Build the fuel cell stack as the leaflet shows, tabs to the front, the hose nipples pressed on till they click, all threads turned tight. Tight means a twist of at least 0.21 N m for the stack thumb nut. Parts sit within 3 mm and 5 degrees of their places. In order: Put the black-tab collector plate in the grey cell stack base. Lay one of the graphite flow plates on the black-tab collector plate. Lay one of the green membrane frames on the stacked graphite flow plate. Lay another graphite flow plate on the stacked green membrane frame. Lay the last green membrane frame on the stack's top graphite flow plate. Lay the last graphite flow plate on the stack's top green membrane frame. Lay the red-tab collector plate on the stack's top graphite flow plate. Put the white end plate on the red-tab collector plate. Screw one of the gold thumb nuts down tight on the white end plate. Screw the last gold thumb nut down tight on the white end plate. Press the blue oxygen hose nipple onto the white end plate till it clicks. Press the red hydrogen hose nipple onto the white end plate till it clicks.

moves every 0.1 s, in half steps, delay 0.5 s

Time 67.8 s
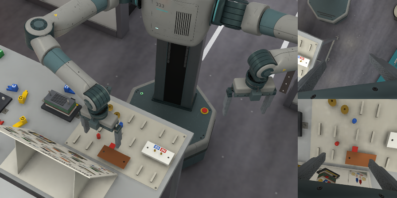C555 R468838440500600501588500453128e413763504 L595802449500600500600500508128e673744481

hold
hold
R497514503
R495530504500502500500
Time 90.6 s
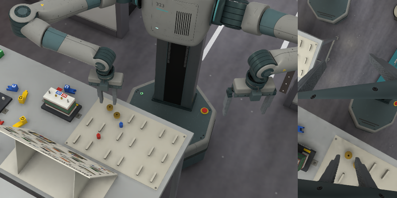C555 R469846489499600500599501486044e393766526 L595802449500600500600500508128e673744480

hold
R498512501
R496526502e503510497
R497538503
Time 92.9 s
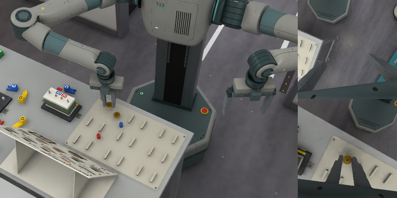C555 R469849489500600500599500487026e393769525 L595802449500600500600500508128e673744480

R378456492500462500500e464496586
R380472482501462502500e472502570
R385484475499462503500e479506556
R411504479499472503500
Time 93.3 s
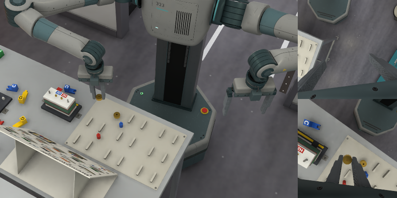C555 R457836489500600500600500499026e388762535 L595802449500600500600500508128e673744480

R441516485499482503500
R471518494
R488510497
hold
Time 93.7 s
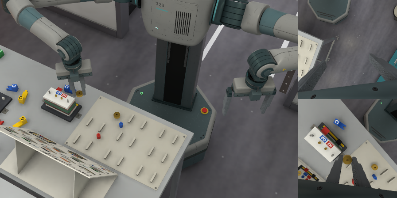C555 R438830488501600500598499520026e381760550 L595802449500600500600500508128e673744480

hold
hold
R501500502
R501504502
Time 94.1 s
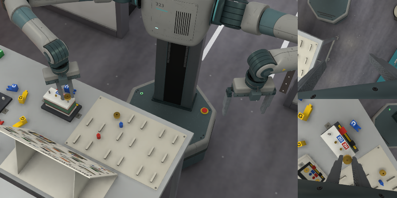C555 R428832485500600500595500530026e380762555 L595802449500600500600500508128e673744480

R503508501
R501512502
R501512502
R501514502
R501514502
R501512502
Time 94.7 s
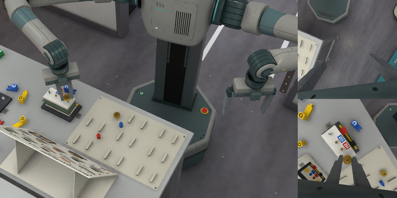C555 R428832485500600500595500530026e380762555 L595802449500600500600500508128e673744480

R501508502
R501504502499500498500
hold
hold
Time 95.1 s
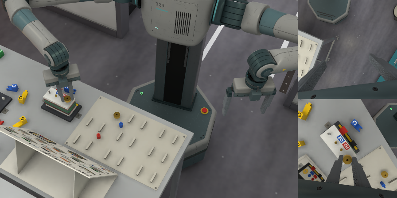C555 R428835485500600500595500530026e380764555 L595802449500600500600500508128e673744480

hold
R501504502500544500500
R503504501500590500500e499500498
R503504501500628500500
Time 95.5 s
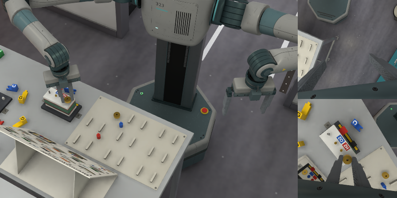C555 R428836485500600500595500530026e379764555 L595802449500600500600500508128e673744480

R503504501499642498500e500494500
R503504501499646498500
R503504501499648498500
R503504501499648498500
R503504501499648498500e501500497
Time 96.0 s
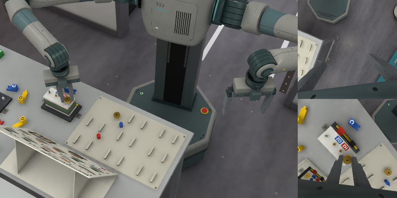C555 R428836485500600500599500514026e379764555 L595802449500600500600500508128e673744480

R503504501499648498500
R503504501499648498500e503492497
R503504501499648498500
R503504501499648498500
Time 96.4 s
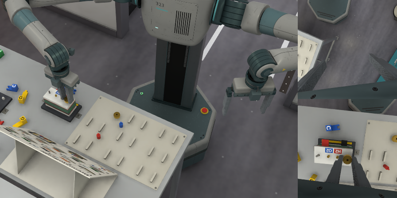C555 R428836485499600500580500440026e380763555 L595802449500600500600500508128e673744480

R503504501499648498500
R503504501500648500500e502498495
R503504501500648500500
R503504501500648500500
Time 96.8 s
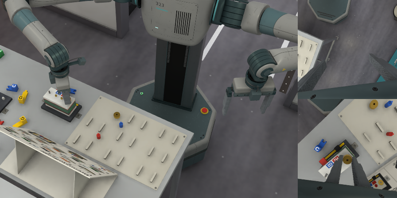C555 R428836485500600500513500401026e380763555 L595802449500600500600500508128e673744480

R502504499500648500500e502496495
R502504499498648501500
R502504499498648501500
R502504499498648501500e501496497
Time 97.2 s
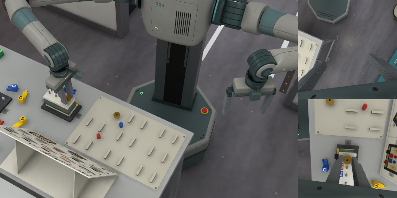C555 R428836485500600500438500421026e380762555 L595802449500600500600500508128e673744480

R502504499500648500500
R502504499500648500500
R502504499500648500500
R502504499500648500500e501496497
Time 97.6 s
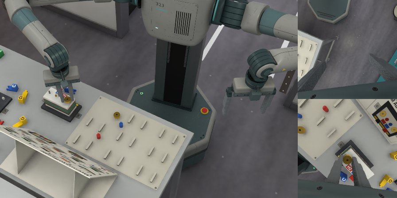C555 R428836485500600501401500489026e380761554 L595802449500600500600500508128e673744480

R502504499500650500500
R502504499500650500500
R500504500500648500500e501496497
R501504502498640501500
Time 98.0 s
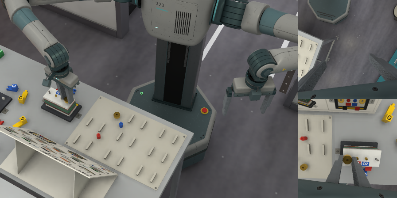C555 R428836485500600500430500571026e380761554 L595802449500600500600500508128e673744480

R501502502498604501500
hold
hold
hold
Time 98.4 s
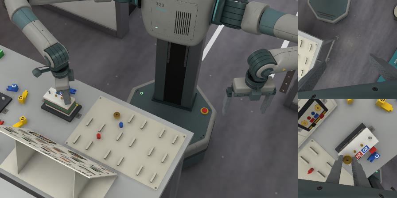C555 R428836485500600500493500600026e380760554 L595802449500600500600500508128e673744480

hold
hold
R501498502500500500500
hold
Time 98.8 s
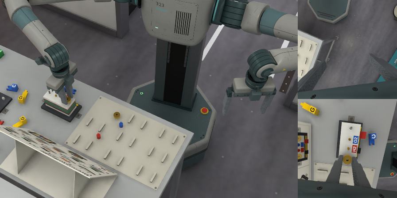C555 R428836485500600500552500585026e380760555 L595802449500600500600500508128e673744480

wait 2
R501500502500456500510
R501502502500410500500
R501502502500372500500e499506498
R501502502500356500500
R501500502500352500500
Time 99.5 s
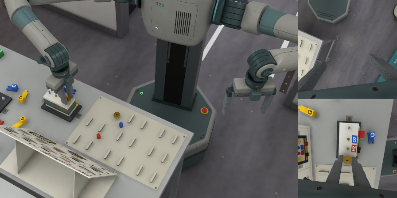C555 R428836485500600500555500584026e380760555 L595802449500600500600500508128e673744480

R501498502500350500500e498504501
R501498502500350500500
R499498503500350500500
R501498502500350500500e499506498
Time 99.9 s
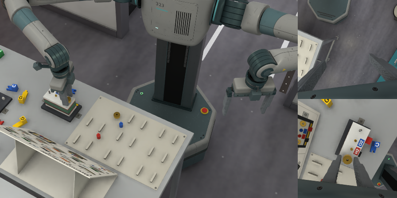C555 R428837485500600500503500600036e380760554 L595802449500600500600500508128e673744480

R499498503500350500500
R501498502499350498500e500500500
R501498502500350500500
R501498502500350500500
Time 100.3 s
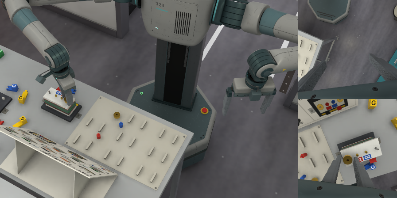C555 R428837485500600500436500577036e380761554 L595802449500600500600500508128e673744480

R501498502500350500500
R501498502500350500500e502502495
R501498502500350500500
R499498503500350500500
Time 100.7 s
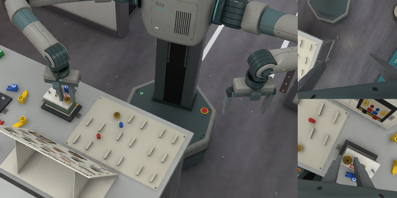C555 R428837485500600500400500506036e380762555 L595802449500600500600500508128e673744480

R501498502500350500500
R499498503500350500500e501502497
R501498502500350500500
R501496502500350500500
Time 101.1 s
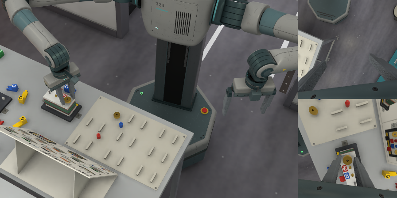C555 R428836485500600500435500424036e380763555 L595802449500600500600500508128e673744480

R501498502500350500500
R501498502500350500500e502500495
R499498503500350500500
R501498502500350500500
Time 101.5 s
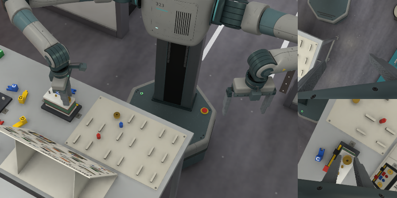C555 R428836485500600500501500400036e379763555 L595802449500600500600500508128e673744480

R501498502500350500500
R501498502500350500500e503502492
R499498503500358500500
R501498502500396500500
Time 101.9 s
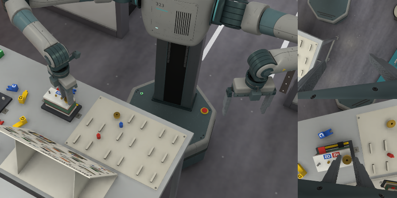C555 R428836485500600500573500432036e379764555 L595802449500600500600500508128e673744480

R501498502498440501480
hold
R501498502500500500500
R501498502500544500500
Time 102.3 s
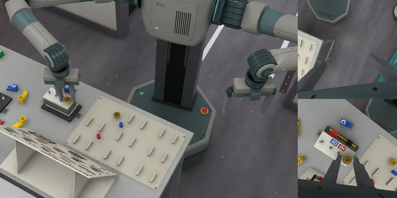C555 R428836485500600500600500507036e379764555 L595802449500600500600500508128e673744480

R501498502500590500500
R501498502500626500500e501496497
R501498502500642500500
R501498502500648500500
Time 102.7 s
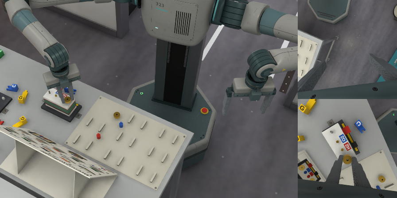C555 R428836485500600500591500542026e379764555 L595802449500600500600500508128e673744480

R501498502500650500500e501494497
R501498502500650500500
R503498501500650500500
R503498501500650500500e502494495
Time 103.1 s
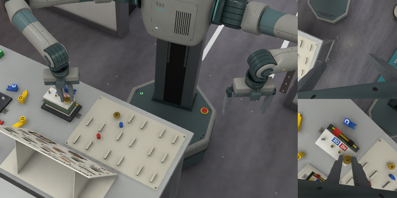C555 R428836485500600500599500487026e379764555 L595802449500600500600500508128e673744480

R503498501500650500500
R503498501500650500500
R503498501500650500500e501494497
R503498501500650500500
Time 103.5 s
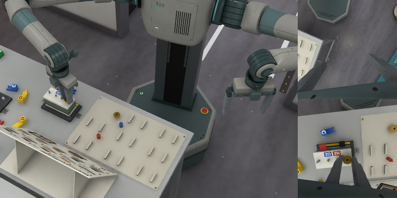C555 R428836485500600500566500425026e379764555 L595802449500600500600500508128e673744480

R503498501500652500500
R503498501500652500500
R503498501499650498500e503492497
R503498501499650498500
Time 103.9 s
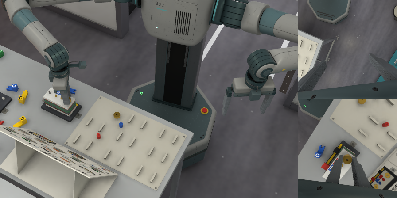C555 R428836485500600500481500402026e379763555 L594802449500600500600500508128e673744480

R502498499499650498500
R502498499498650501500
R502498499498650501500
R502498499498650501500e501494497
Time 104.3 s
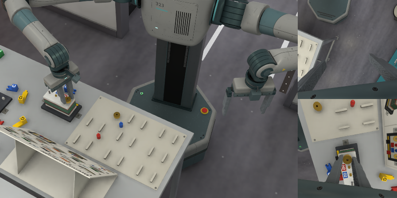C555 R428836485499600500421500439026e380763555 L594802449500600500600500508128e673744480

R502498499498652501500
R502498499498652501500
R500498500500646500500e501496497
R500498500500620500500
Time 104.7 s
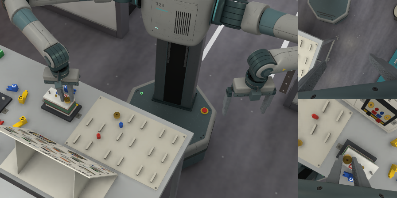C555 R428836485500600500401500516026e380762555 L595802449500600500600500508128e673744480

R500498500500590500500
R500498500500566500500
R500498500500556500500
R500498500500552500500
